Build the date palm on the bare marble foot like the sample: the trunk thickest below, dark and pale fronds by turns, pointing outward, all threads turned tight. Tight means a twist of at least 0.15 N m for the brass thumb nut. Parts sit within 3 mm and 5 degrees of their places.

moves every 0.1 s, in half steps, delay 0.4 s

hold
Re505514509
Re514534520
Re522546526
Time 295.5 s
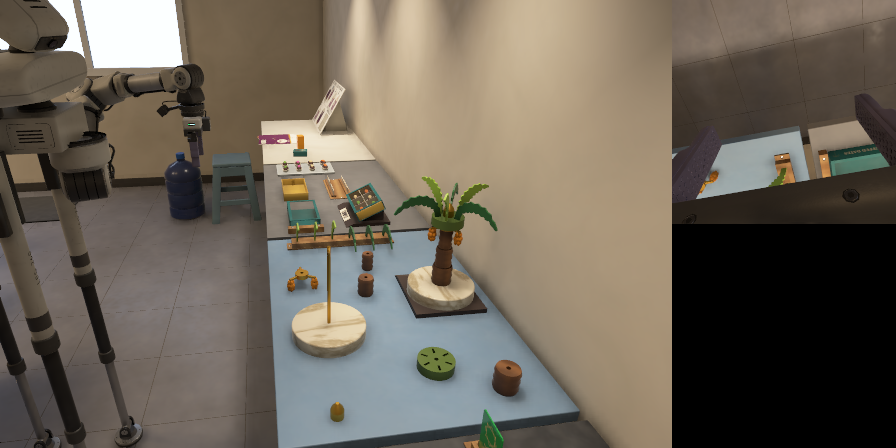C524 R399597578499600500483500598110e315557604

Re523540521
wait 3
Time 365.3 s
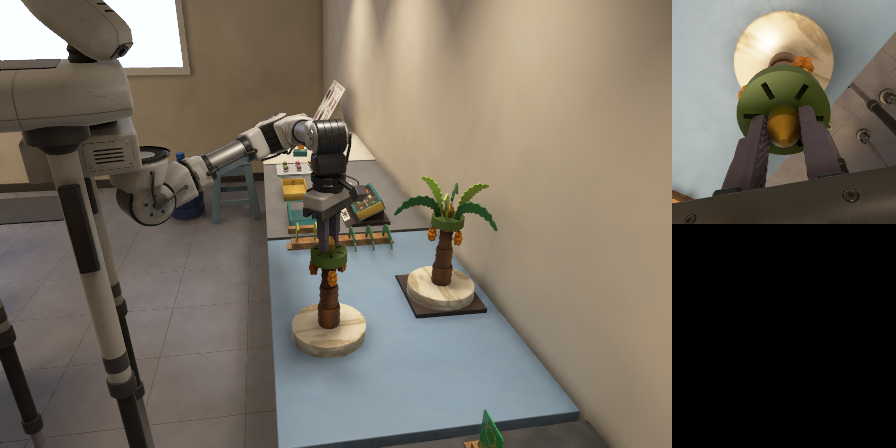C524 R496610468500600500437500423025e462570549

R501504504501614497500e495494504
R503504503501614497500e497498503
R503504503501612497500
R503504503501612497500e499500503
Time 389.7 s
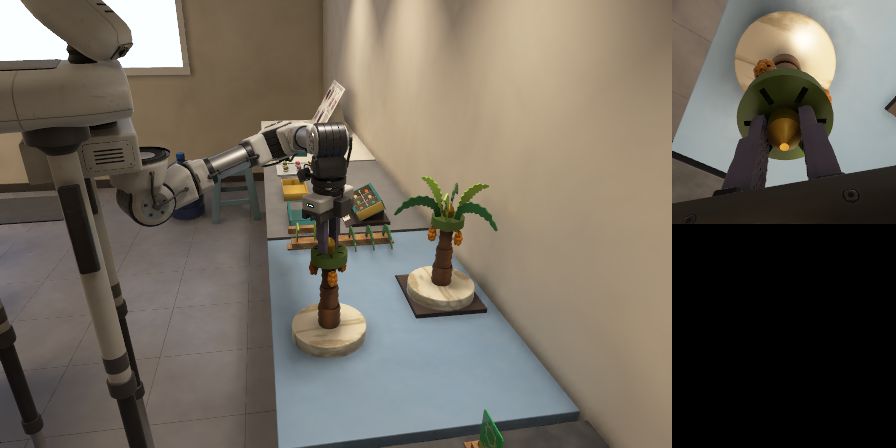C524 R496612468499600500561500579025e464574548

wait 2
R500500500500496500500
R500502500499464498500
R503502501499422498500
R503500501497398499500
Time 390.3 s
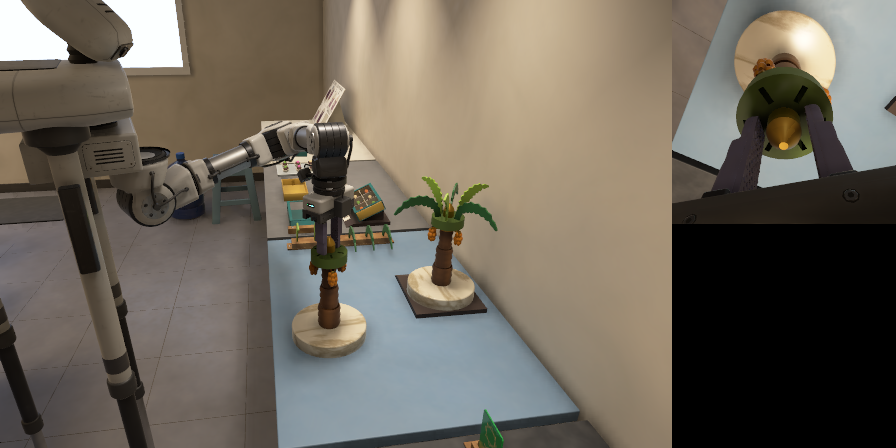C524 R496612468499600500561500579035e464574548

R503498501498392501500
R500500500498392501500
R500500500500390500500
R500500500501390502500
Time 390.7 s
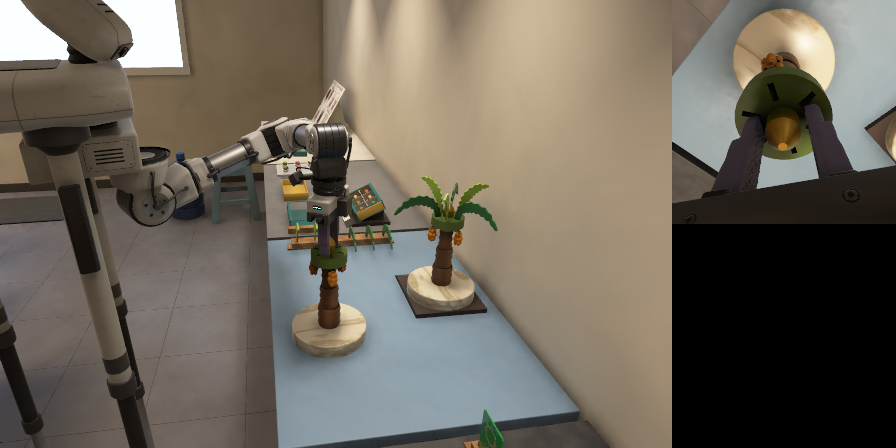C524 R497612468500600500529500596035e463572549

R501500502499390503500e495486498
R500500500498392501500e496494501
R500500500500392500500e503508501
R500500500500390500500
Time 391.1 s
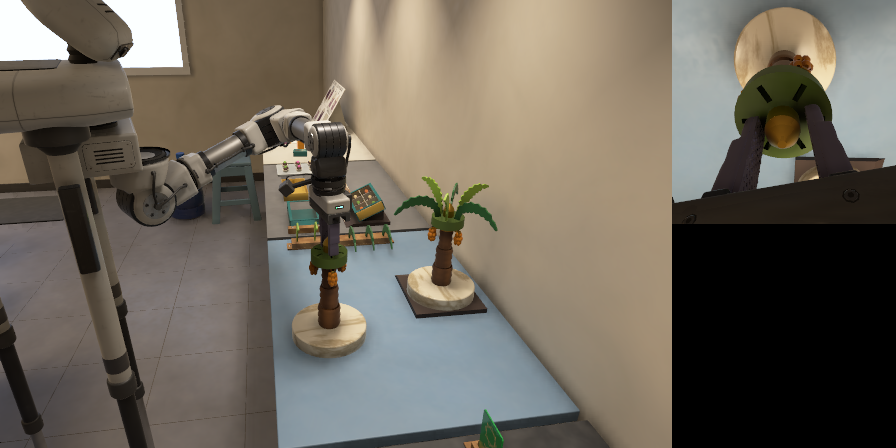C524 R497612468501600500453500588035e460565549

R500500500500390500500e502502499
R501500502500390500500e500500500
R500500500498392501500e500500500
R500500500498392501500e500500500
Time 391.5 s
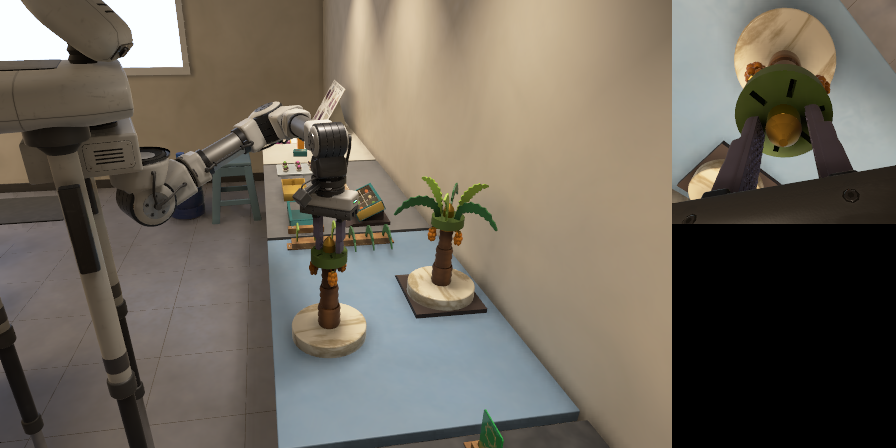C524 R497612468500600500405500530035e459563549

R500500500500390500500e502502499
R500500500501390502500e502504499
R500500500499390503500e497492499
R500500500498392501500e501502502
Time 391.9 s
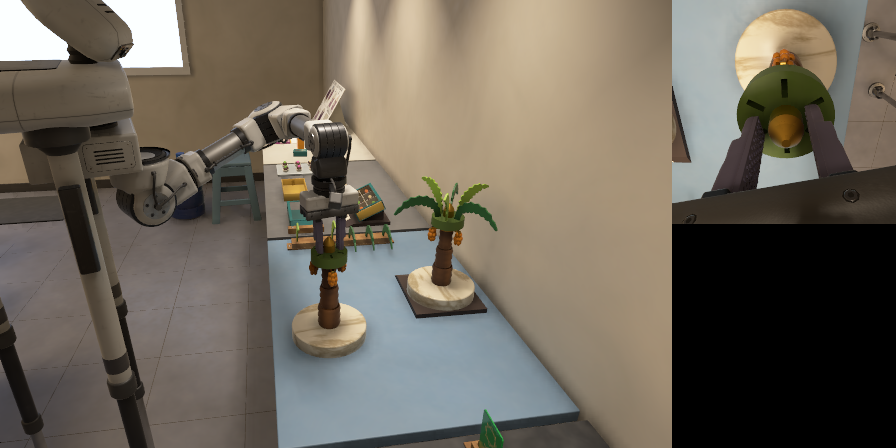C524 R497612468500600500411500454035e459562549

R500500500500392500500e498498501
R500500500500390500500e504508499
R500500500500390500500
R500500500500390500500e502502499
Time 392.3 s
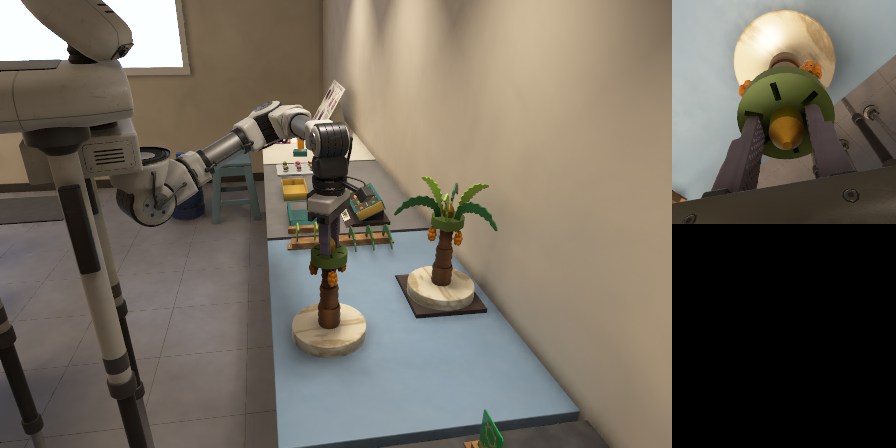C524 R497612468500600500471500404035e459562549

R498500501501394502500e502502499
R500500500499426503500
R500500500500468500500
R500500500
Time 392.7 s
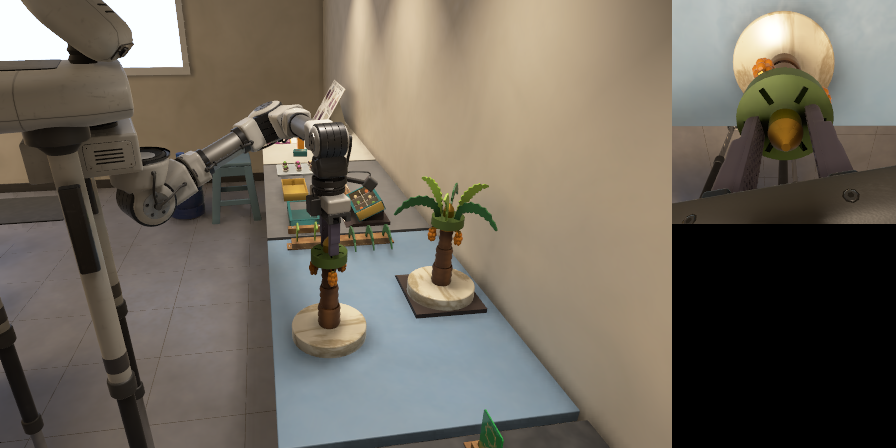C524 R497612468500600500547500412035e459562549

R500500500500500500465
hold
R500500500
hold
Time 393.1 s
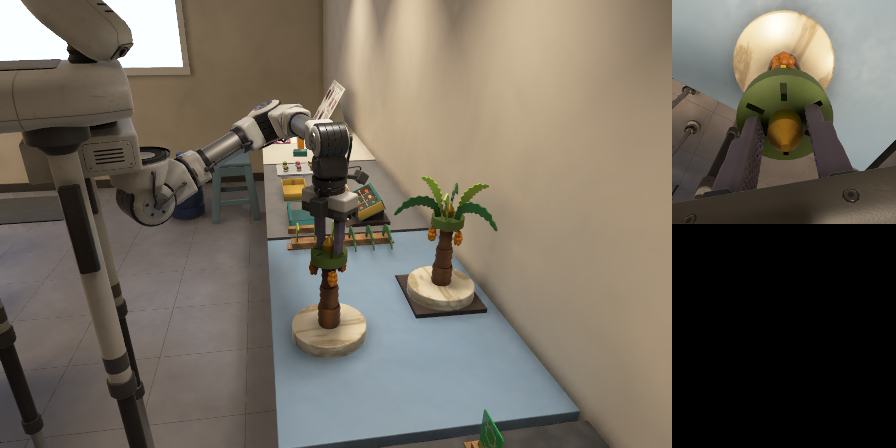C524 R497612468500600500579500439035e458562549

hold
hold
hold
hold
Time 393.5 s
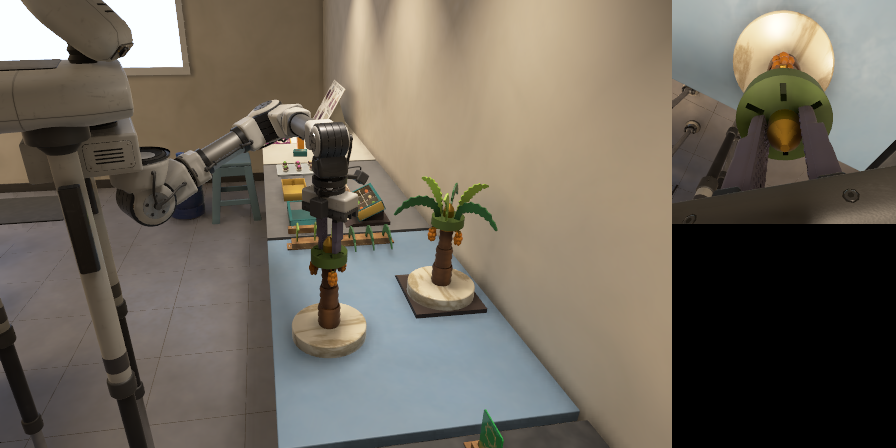C524 R497612468500600500579500439025e458562549

R500500500500544500500
R500500500500588500500
R498500501500608500500e518542502
R498500501499608498500
R498502501499610498500
R498502501499610498500e504516500
R497502503500610500500e501508502
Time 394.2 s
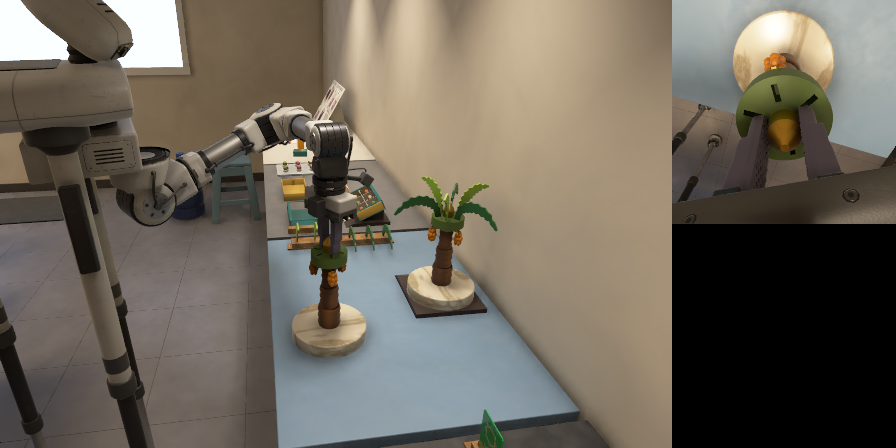C524 R497612468499600500558500418025e460564549

R497502503500608500500
R498502505501608497500e497498503
R498502505501610497500
R498502505502610499500e495492504
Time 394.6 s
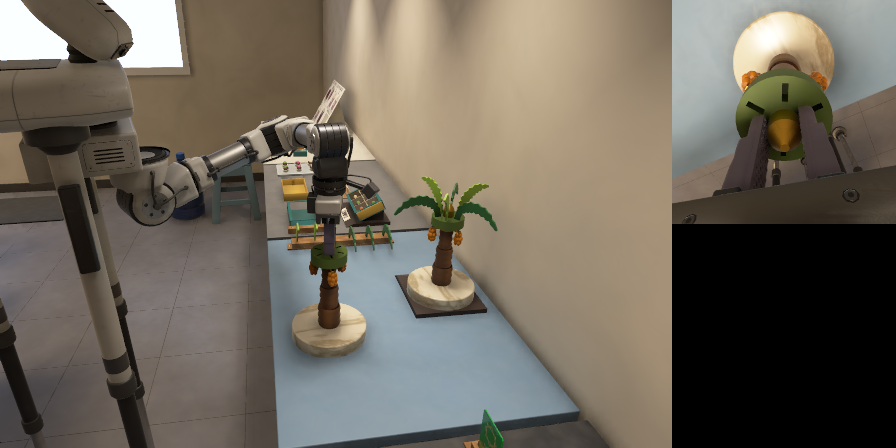C524 R497612468500600500483500401025e463571549

R500502504502610499500e496492501
R500502506502608499500
R501502508501608497500e497500503
R502502506501610497500e497498503
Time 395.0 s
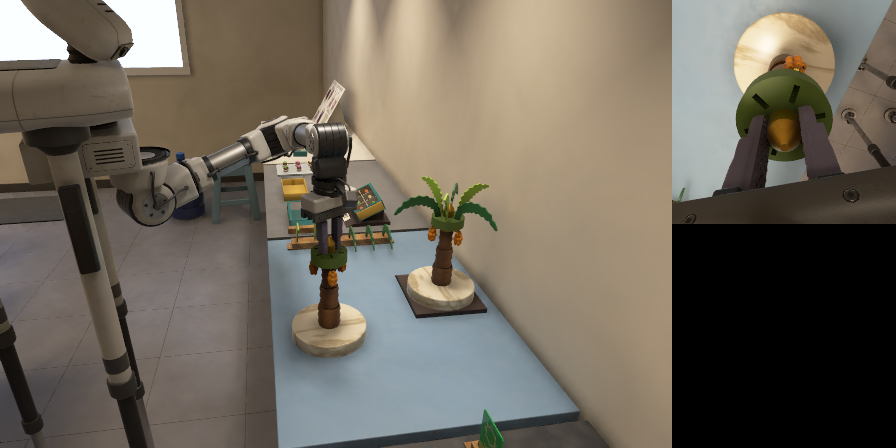C524 R497612467500600500419500442025e463572549

R502502506501610497500e499502503
R502502506501608497500e497496503
R505502507500608496500
R505502507499608496500e493492505
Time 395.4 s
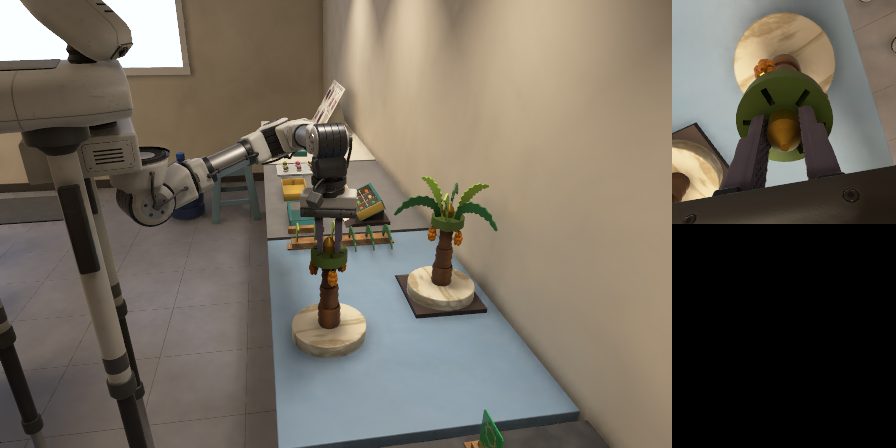C524 R496612467499600500401500517025e463572549

R506502504499608498500e495496504
R506502504499608498500e499504503
R506502504499610496500e497500503
R505502502499610496500
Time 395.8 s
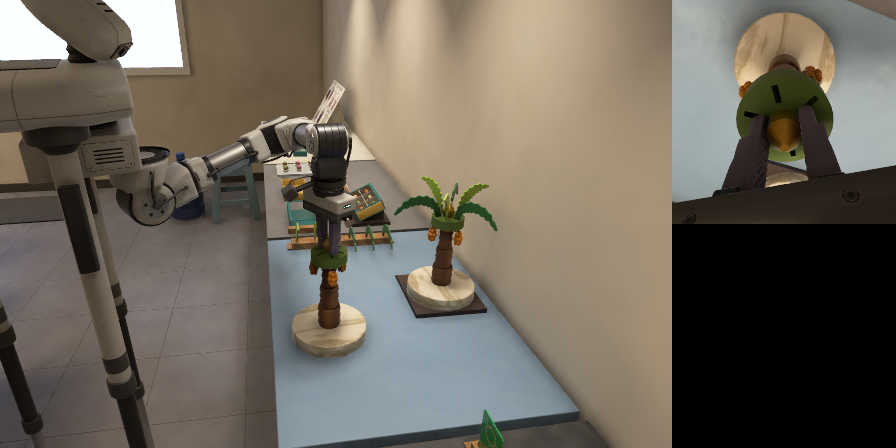C524 R496612467499600500442500582025e463572549

R505502502499602498500
R505502502499564498500
R504502500499524498500
hold
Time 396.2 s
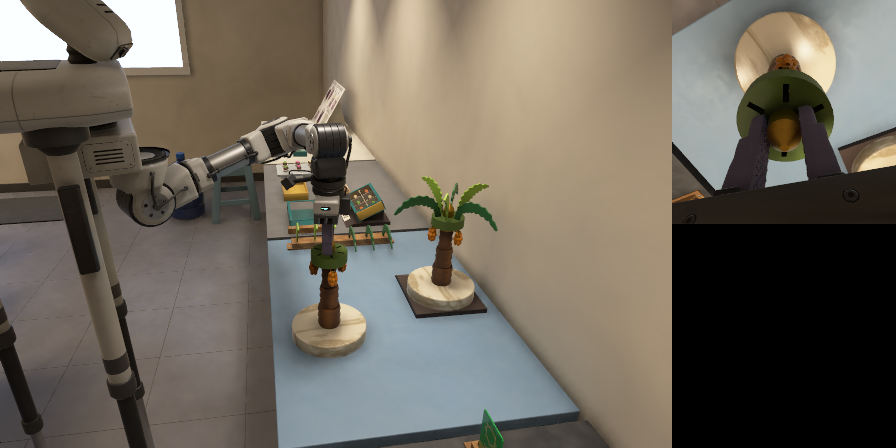C524 R496612468499600500517500599025e463571549

hold
R500500500500500500500
hold
hold
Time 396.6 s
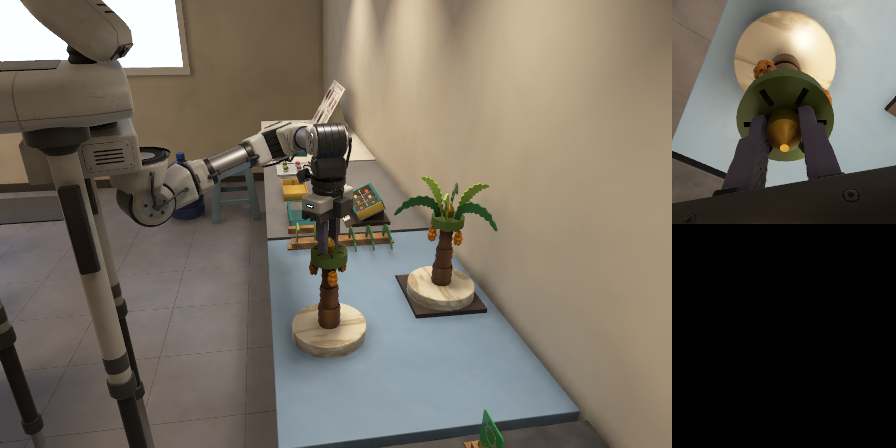C524 R496612468499600500561500579025e464575549

hold
R500500500500500500510
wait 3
R502500499500496500500
R502500499499464498500
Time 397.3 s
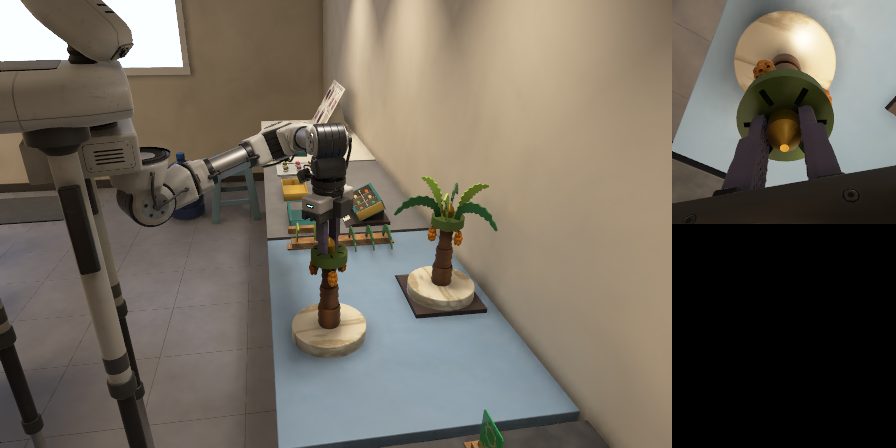C524 R496612468499600500562500579025e464575549

R504502500499422498500
R503502501498398501500
R503500501498392501500
R500500500498390501500
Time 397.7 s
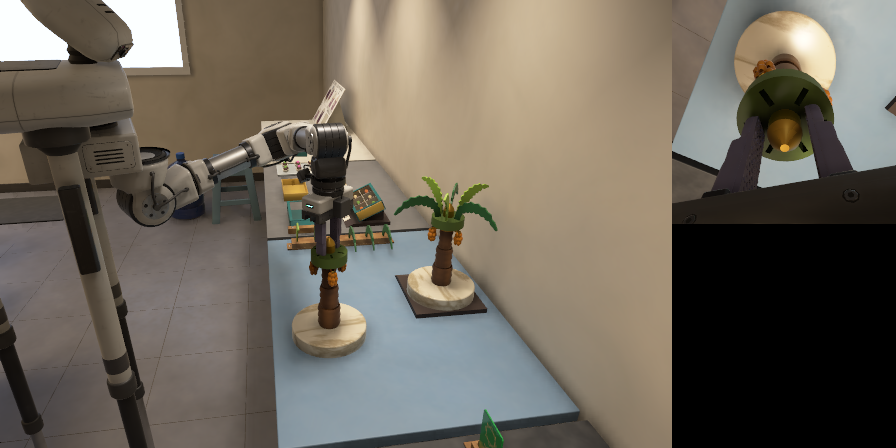C524 R496612468499600500561500579035e464575549

R500500500500390500500
R500500500498390501500
R500500500498390501500e495486498
R500500500499390503500e497494499
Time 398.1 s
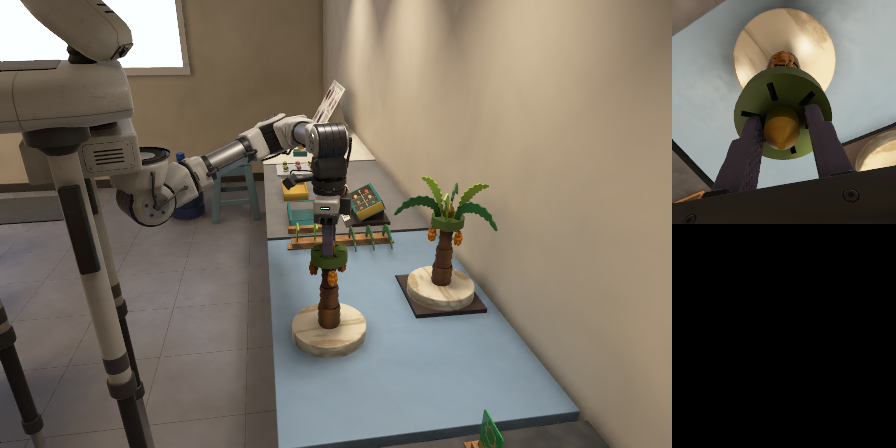C524 R497612468500600500501500600035e461569549

R500500500499392503500e504508499
R500500500500392500500
R500500500500392500500e502502499
R500500500500390500500e502500499
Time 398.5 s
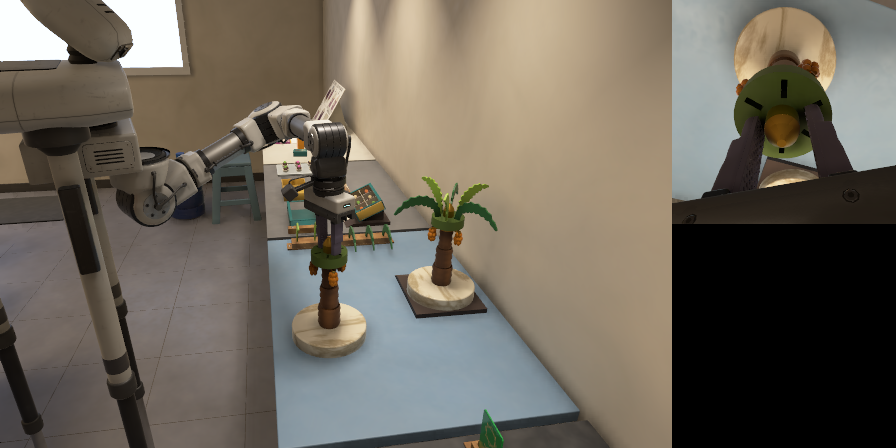C524 R497612468501600500430501571035e459563549

R502502499498390501500e502502499
R500500500500390500500e500500500
R500500500500394500500e500500500
R500500500500426500500
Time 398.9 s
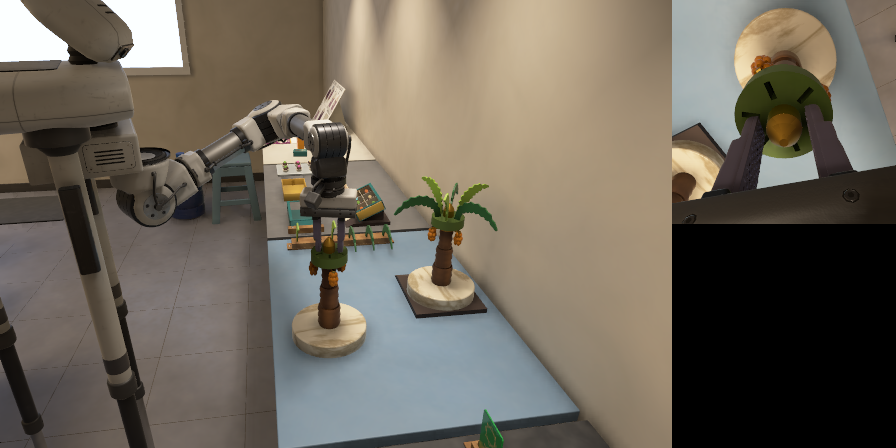C524 R497612468500600500400500501035e459562549

R500500500500468500500e500500500
hold
R500500500500500500482
hold
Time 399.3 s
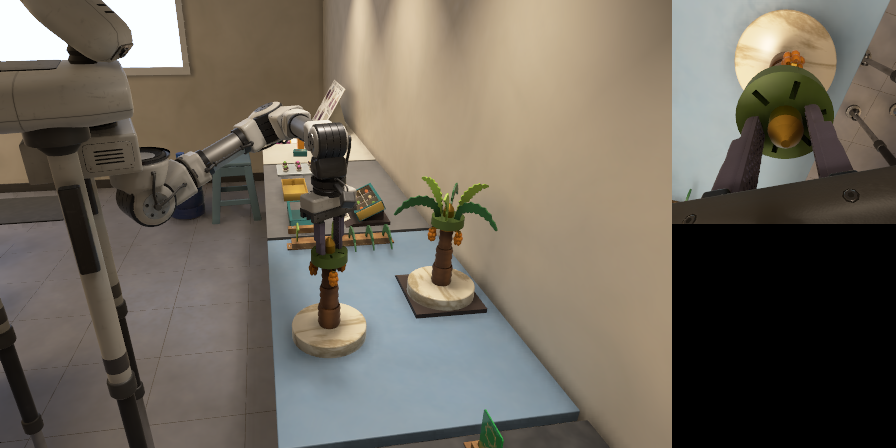C524 R497612468500600500428501430035e459563549

hold
hold
hold
hold
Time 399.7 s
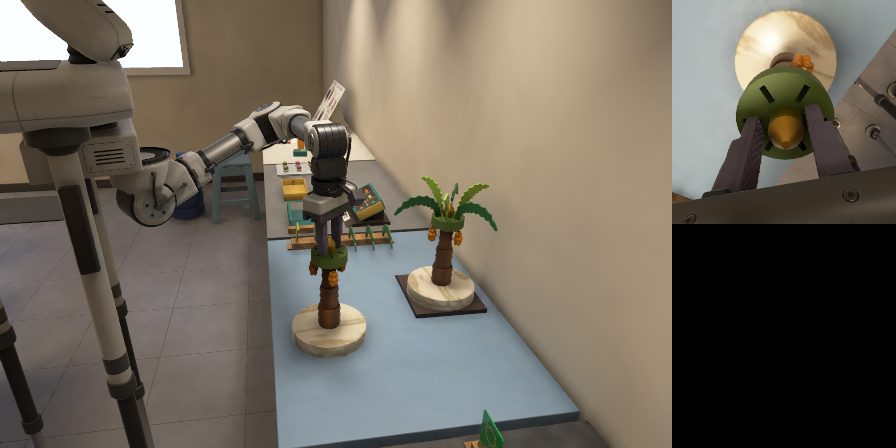C524 R497612468500600501439501421035e459563549

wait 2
R503502503500534500500
R503502503500570500500
R503502503500586500500
R501502502500588500500
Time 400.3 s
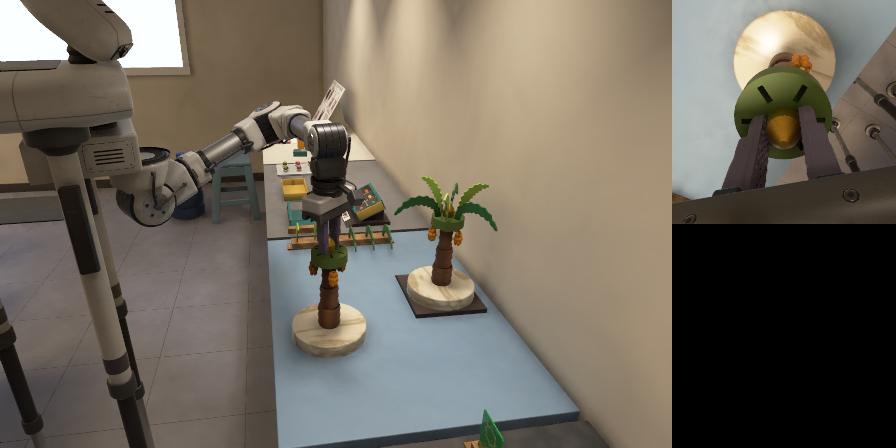C524 R496612468500600500439501421025e459563549

R501502502500588500500
R501502502500590500500
R501502502502590499500e508520499
R501502502501586497500e499500503
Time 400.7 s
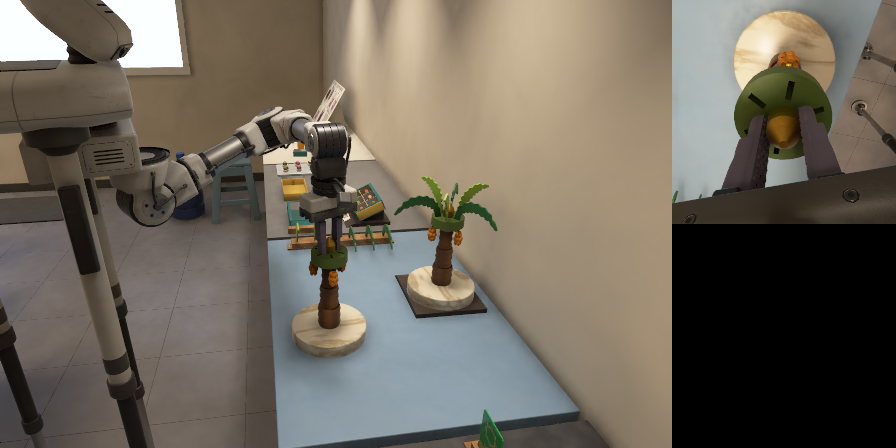C524 R496612468500600500413500450025e460567549

R501502502499576498500
R501502502499566498500
R501502502499562498500e499504503
R501502502499560498500e493484503
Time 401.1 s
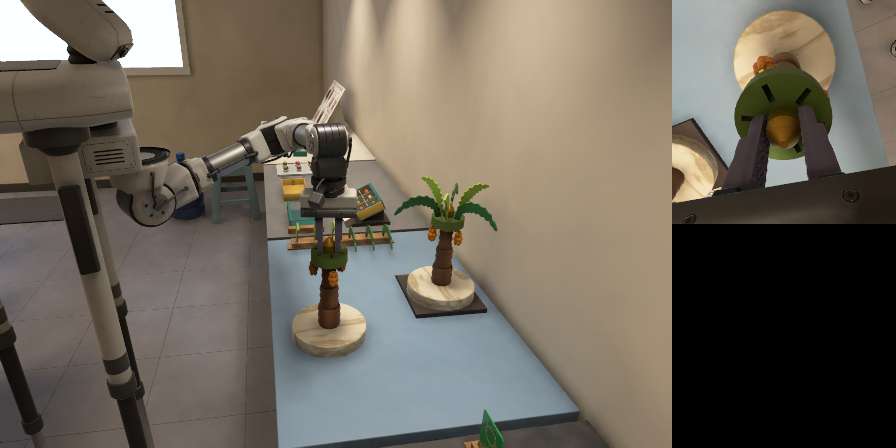C524 R496612468500600500401500511025e463572549

R501502502501550497500
R501502502501540497500
R501502502500534500500
R500502500500528500500
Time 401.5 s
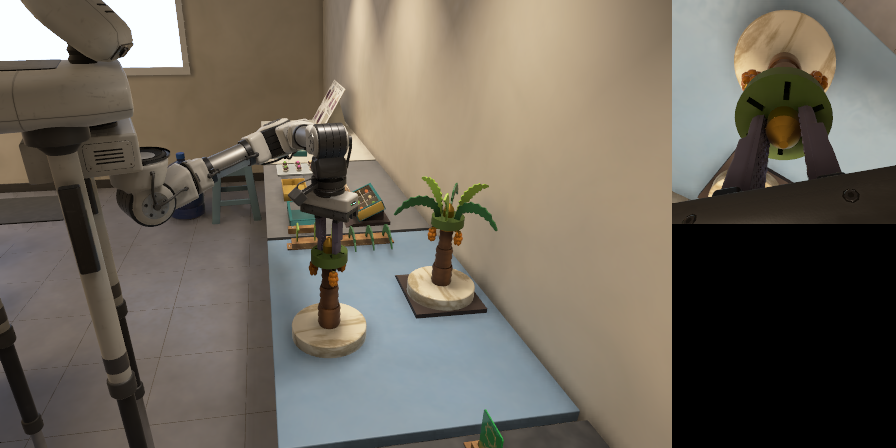C524 R496612468500600500417500556025e463572549

R500502500499522498500
R498502501499516498500
hold
hold
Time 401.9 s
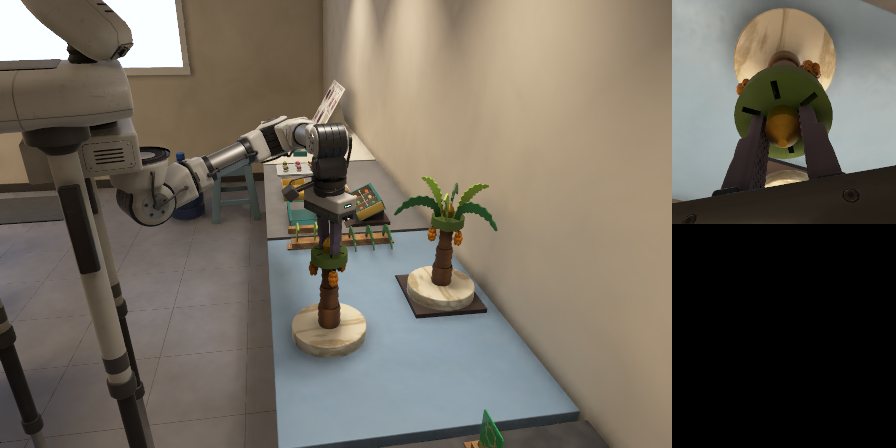C524 R497612468500600500437500578025e463572549

R500500500500500500500
R500500500500500500490
hold
hold
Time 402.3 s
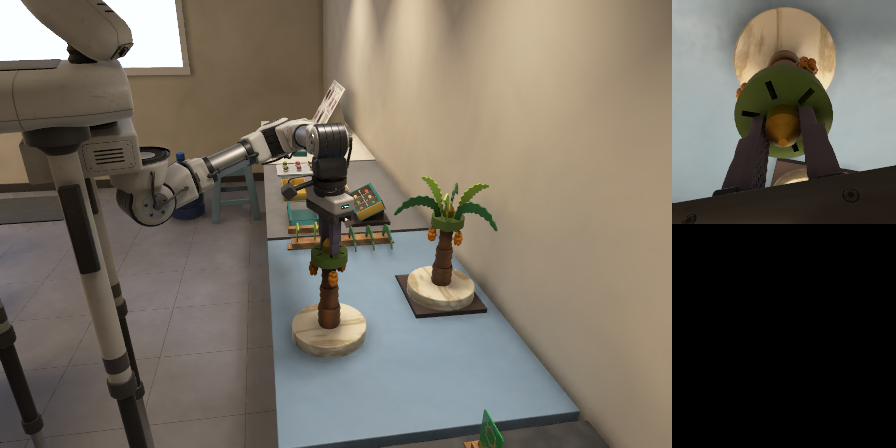C524 R497612468500600500446500584025e463573549

R500500500500500500517
hold
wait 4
R500498500
R498482501500502500500
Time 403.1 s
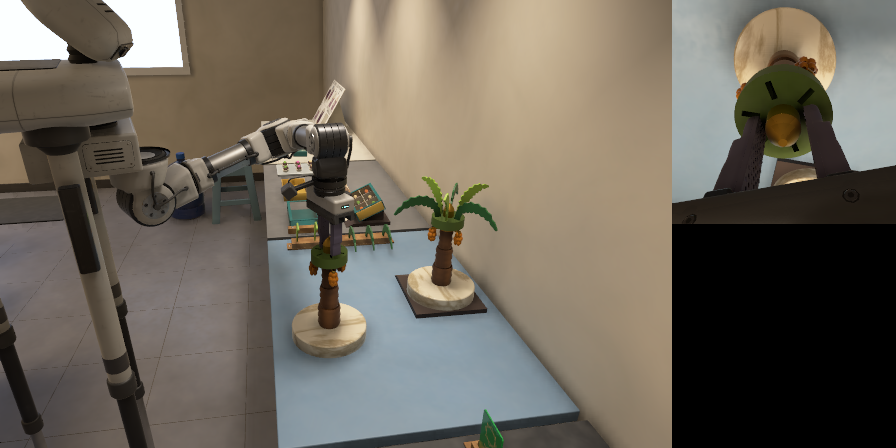C524 R497612468500600500446500584040e463573549

R498462501
R496452512500500500500
R493454528500494500500
R488470554500488500500
R483488575500484500500e441476558
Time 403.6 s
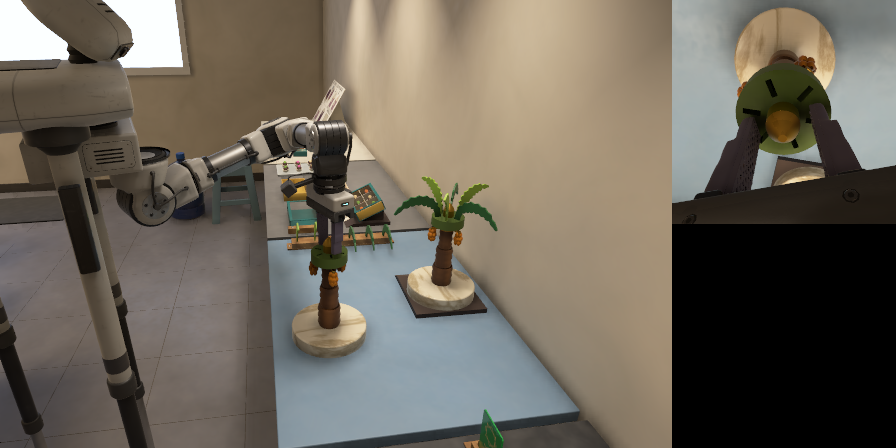C524 R497610468500600500446500584042e463572549

R476508596500478500500e419478575
R472520613500472500480e409498583
R471528622500466500500
R472532624501462502500
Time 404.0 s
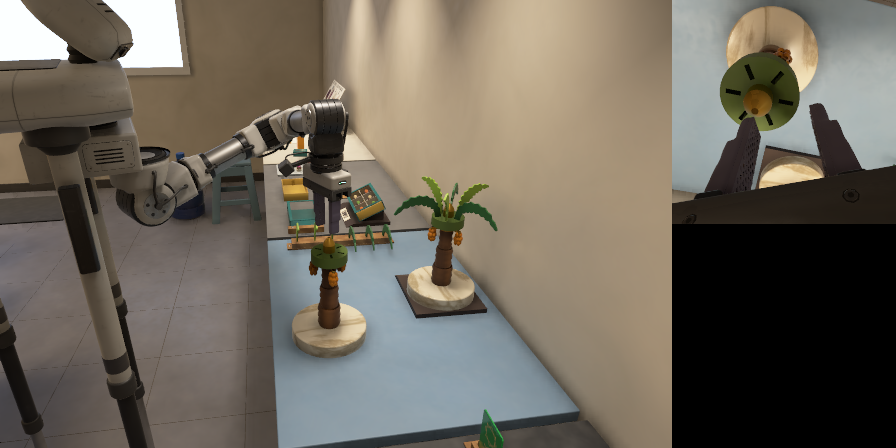C524 R495602476501600500442500581042e459568552

R471534622501458502500
R471534622500456500500
R471534622500456500500e383500546
R471534622501456502500e382488533
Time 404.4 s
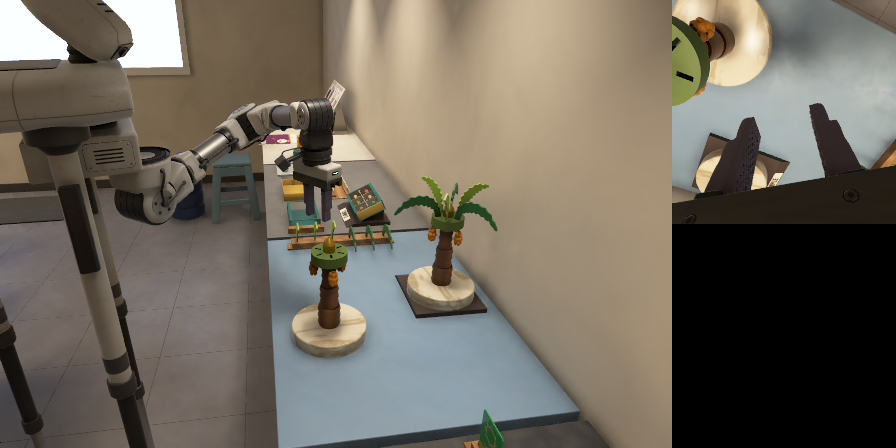C524 R489606499501600500426501567041e440567569

R472534624501456502500e392500525
R473536623500456500500
R473538621502458499500
R470540620502460499500
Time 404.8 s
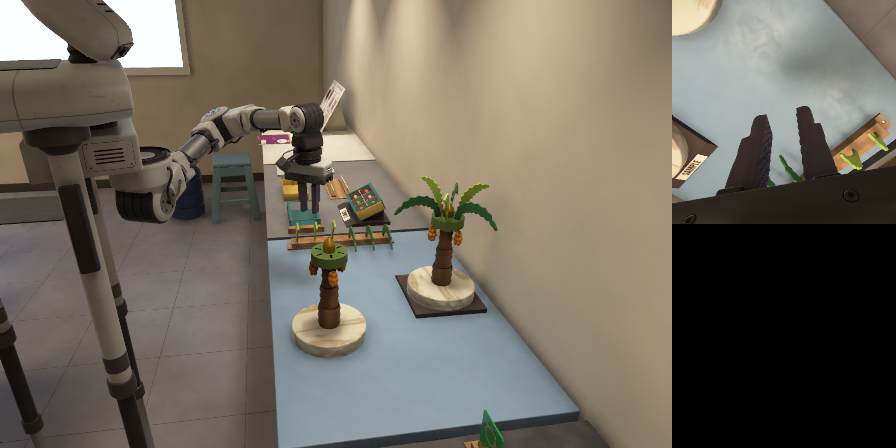C524 R482614524501600500409501541022e418572581

R471546616501464502500
R473554610501468502500
R479560591502474499500
R485562568502480499500
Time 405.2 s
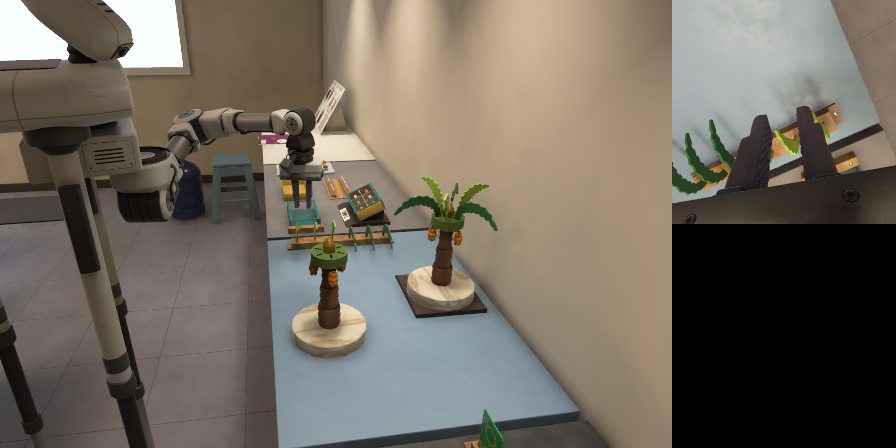C524 R476621549501600500401501511022e397574586

R491552540500486500500
R495538521500492500500
R497522510
hold
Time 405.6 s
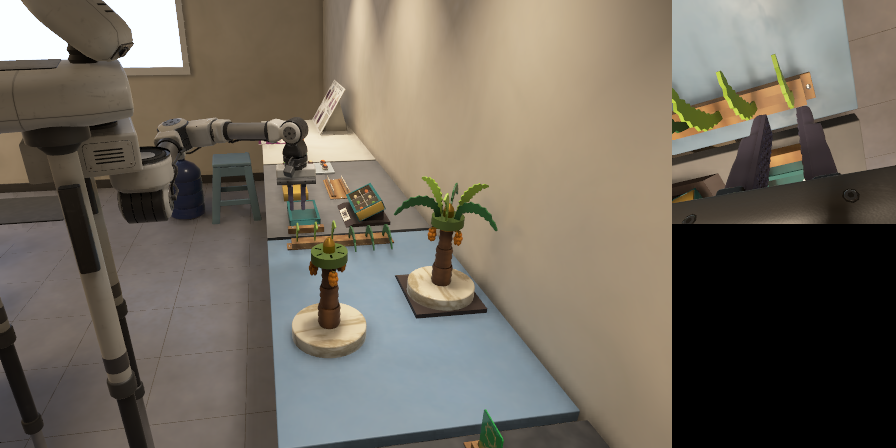C524 R471633570501600500401501489022e383581587

hold
hold
R501524497
R500550496
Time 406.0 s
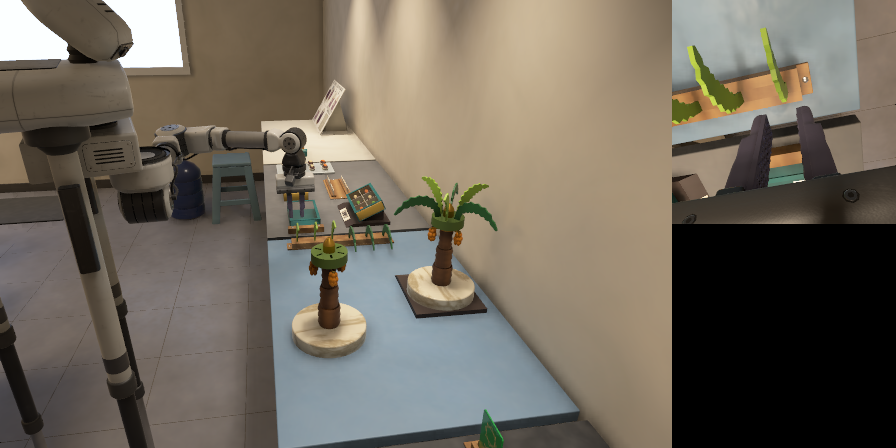C524 R469640575501600500401500484022e380585587

R499564496
R499562498
R499554498
R499544498
R500526500
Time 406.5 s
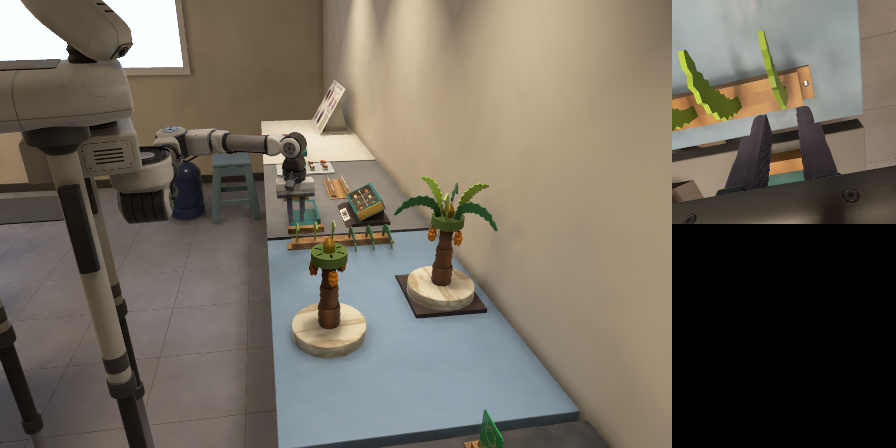C524 R470645574500600500401500484022e381588587

hold
hold
R500498500500500500478
hold
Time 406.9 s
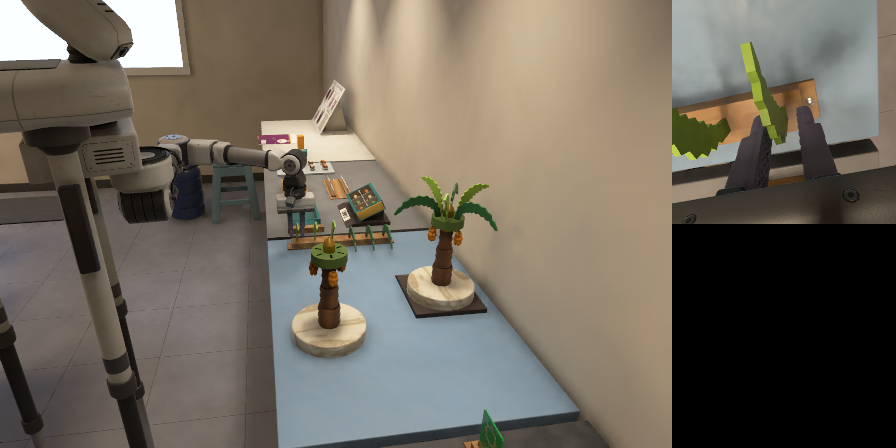C524 R469656574500600500401500484022e380593587

hold
hold
hold
hold
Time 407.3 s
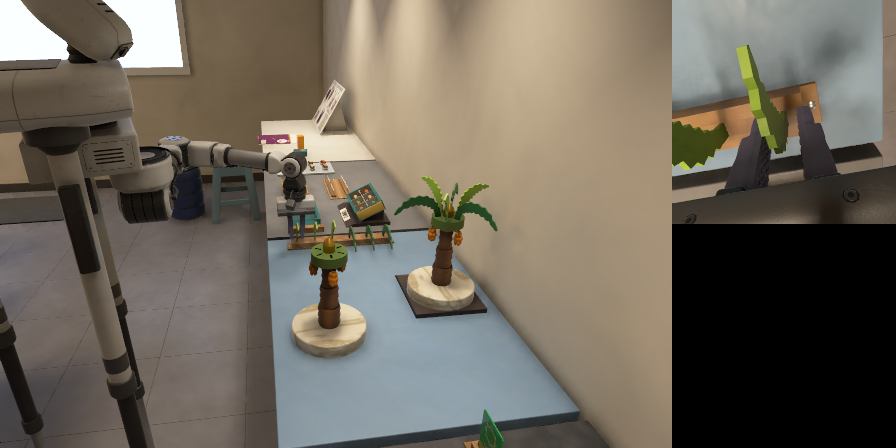C524 R470657574501600500401501484021e381594587

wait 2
R500480500
R499454498
R504426492500496500500
R511406483500490500500
R524396467500484500500
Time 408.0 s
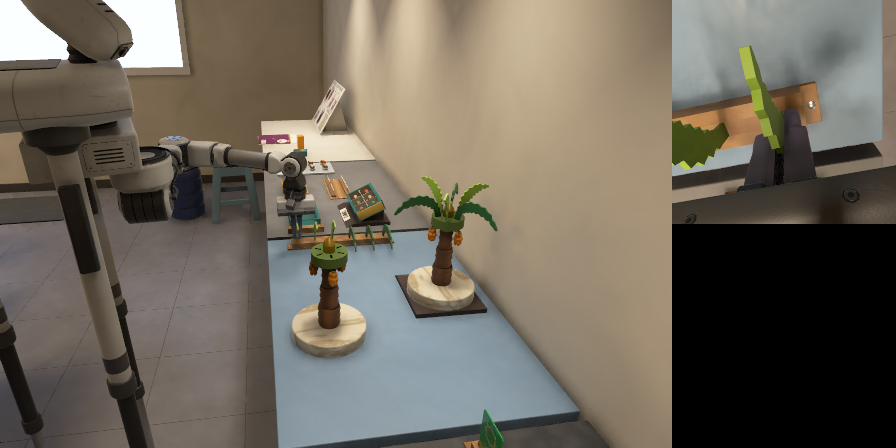C524 R470657574501600500401501484003e381594587

R532396454501480502500
R541402438500476500500
R544408428500472500500
R546416419498470501500
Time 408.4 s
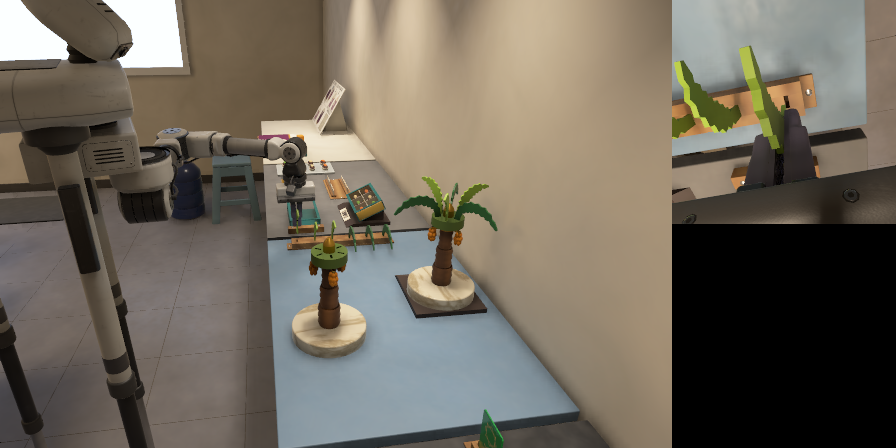C524 R470643572501600500402501481003e381586587

R549422413498470501500
R549430409499468498500
R547436403499468498500
R544444396498466501500e581458465
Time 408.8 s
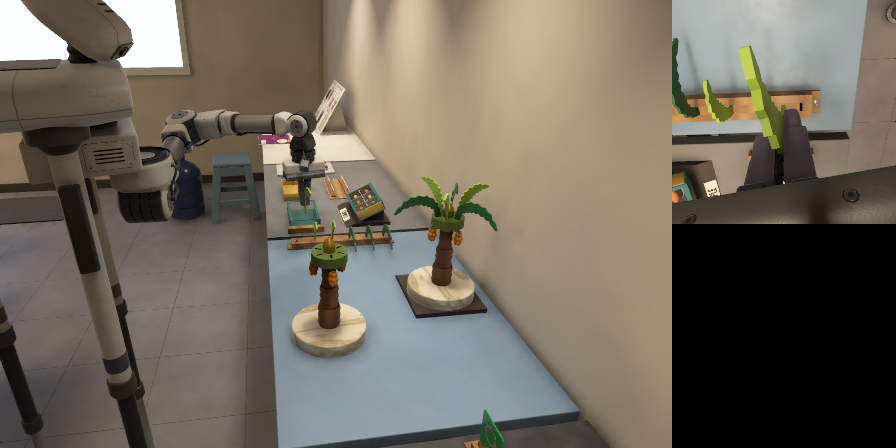C524 R478623560500600501407500464003e392574586

R543452392498466501500e589478464
R540462389500466500500e590488462
R536470384500466500500e591492457
R530478380500468500500e586486451
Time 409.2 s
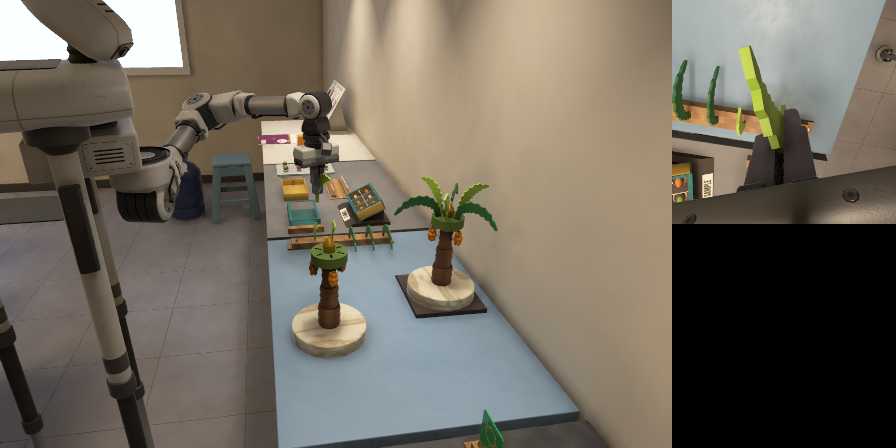C524 R488607542500600501417501444003e408561580

R527488377497468499500e587498448
R520498377497470499500e583500443
R518504376498470501500e584508439
R511510376500474500500e582510433
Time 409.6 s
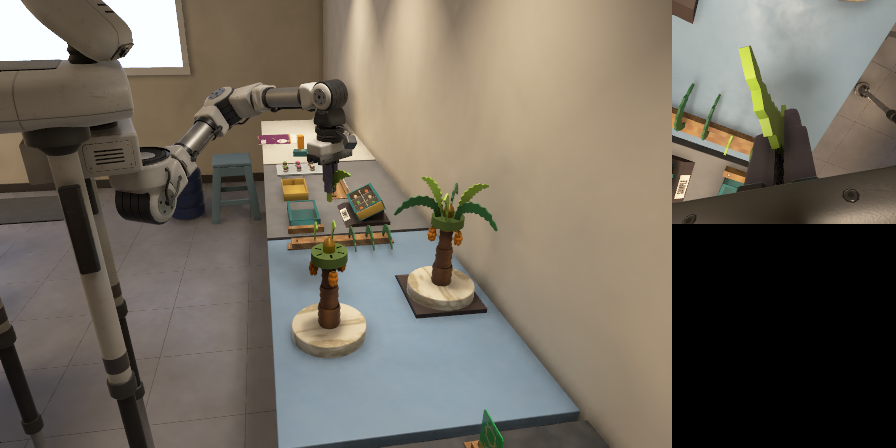C524 R497599519500600501433500426003e427557572

R508516379500476500500e572504430
R505520393499480498500
R502520409499486498500e548508446
R500516436498490501500e543526460
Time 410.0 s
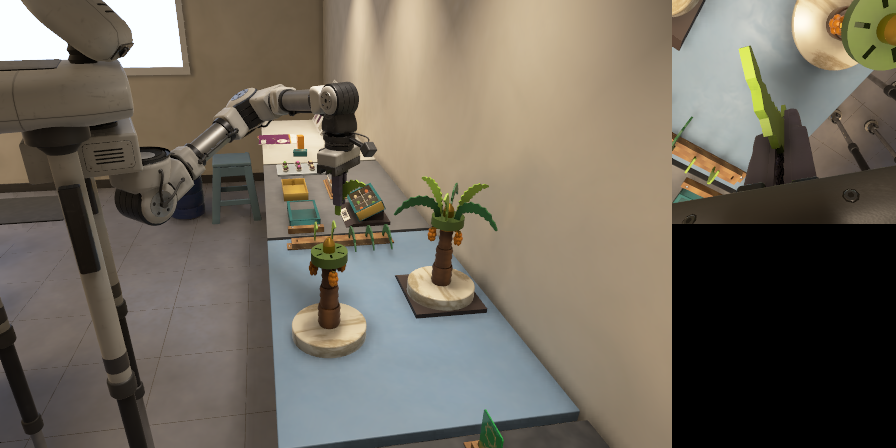C524 R502598493500600500451500413003e445557560

R500512461498494501500e530524476
R500506483
hold
hold
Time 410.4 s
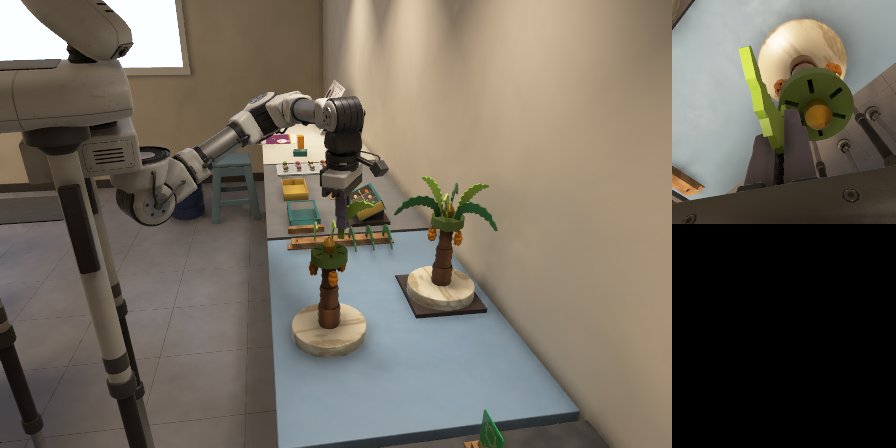C524 R504601471500600501464501407003e458557546

hold
hold
R500504500
R500510500499500498500
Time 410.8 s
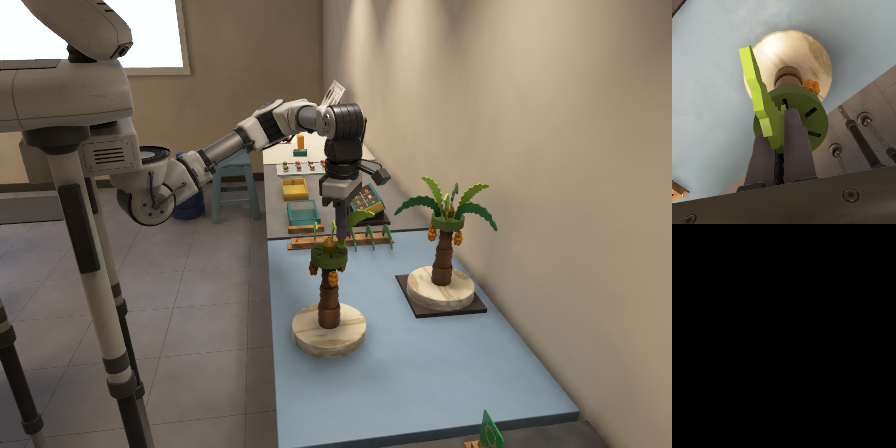C524 R503603465500600500467500406003e462560543

R500512500499502496500
R500512500499502496500
R498512501
R500512500
R500512500
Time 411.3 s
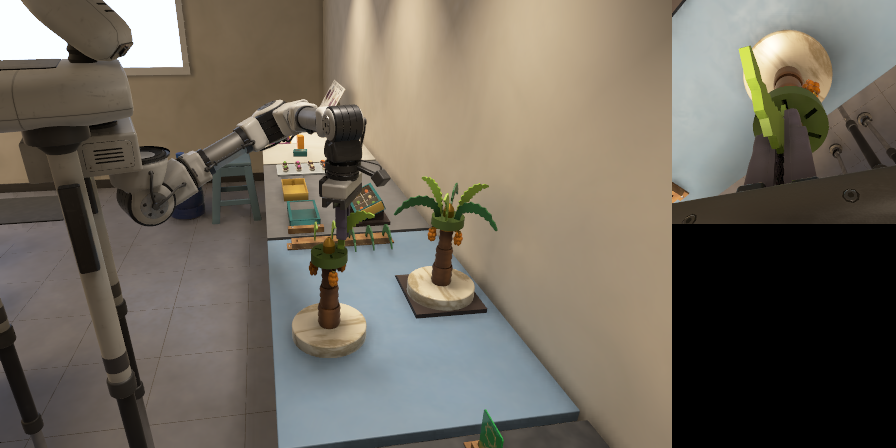C524 R503604465501600500467500406003e462561544

R500512500
R500512500
R500512500
R500512500
